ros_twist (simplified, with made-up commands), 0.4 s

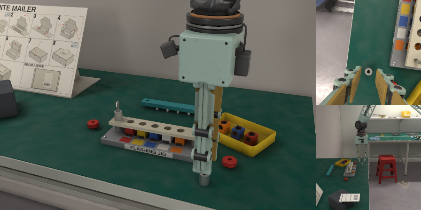R 632 -543 66, 0 0 -100, 100 0 0, 37. Camera 109 -652 416, 84 33 -42, 36 -93 -1

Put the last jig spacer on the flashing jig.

twist: {linear: {x: 0.000, y: -0.002, z: -0.057}, angular: {x: 0.00, y: 0.00, z: 0.00}}
gripper: {position: 0.037}
